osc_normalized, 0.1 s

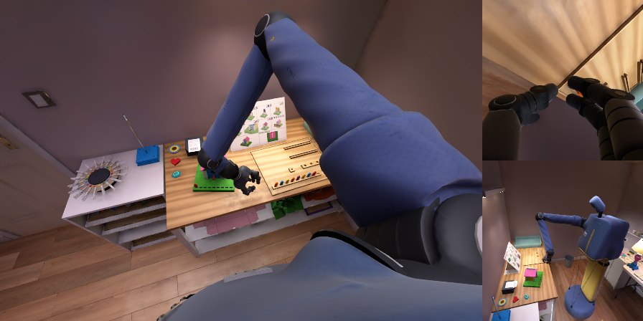R 565 -281 114, 4 -55 -84, 63 -63 45, 13, tips 0 -18 176, 15 17 178, -15 16 178. Base. Head -22 50. Camera 130 -33 907, 59 -24 -77, -37 -93 0

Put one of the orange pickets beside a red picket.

[-0.022, -0.163, 0.004, -0.001, 0.005, 0.030, 0.84, 0.000, 0.000, 0.000, 0.000, 0.000, 0.000, 0.000, 0.000, 0.000, 0.000, 0.000, 0.000, 0.000, 0.000]
